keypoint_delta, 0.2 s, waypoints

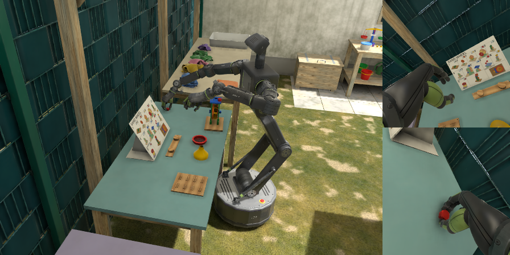R -172 1267 2388, 0 100 0, -85 0 -53, 19, tips 16 29 124, 23 64 125, 6 61 126, -10 40 61, -21 39 55. L 19 887 1684, -27 95 16, 95 28 -9, 35, tips 16 -22 124, 23 -72 126, 7 -72 125, -10 -40 66, -21 -39 60. Base. Camera 1282, 1 52 86, 100 -2 0

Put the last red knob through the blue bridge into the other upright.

R500496500487499492512499508t501513497i499494499m500493497r500500498l501500499 L500500500496499501504501500t500500500i500500500m500499500r500500500l500500500
